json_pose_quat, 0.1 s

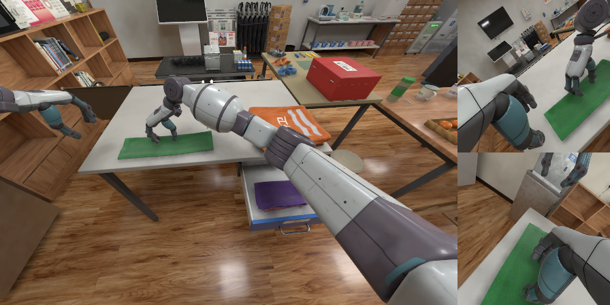R 774 237 856, 0 0 -100, 0 100 0, 57, tips 21 20 153, 30 97 155, 6 96 155. L 692 457 1012, 13 -3 -99, -97 21 -13, 53, tips 21 -21 154, 30 -95 155, 6 -95 154. Base. Head -6 49. Camera 225 -8 1350, 66 -6 -75, -10 -100 0
{"right": {"position": [0.774, 0.237, 0.856], "rotation": [0.002, 0.000, 1.000, -0.002], "gripper": 0.057, "thumb": [0.021, 0.020, 0.153], "index": [0.030, 0.097, 0.155], "middle": [0.006, 0.096, 0.155]}, "left": {"position": [0.692, 0.457, 1.012], "rotation": [0.041, -0.625, 0.778, -0.053], "gripper": 0.053, "thumb": [0.021, -0.021, 0.154], "index": [0.030, -0.095, 0.155], "middle": [0.006, -0.095, 0.154]}, "base": [0.000, 0.000, 0.000], "head": [-0.098, 0.851]}

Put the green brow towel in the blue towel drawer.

{"right": {"position": [0.774, 0.238, 0.850], "index": [0.030, 0.096, 0.155]}, "left": {"index": [0.030, -0.095, 0.154]}, "head": [-0.099, 0.852]}
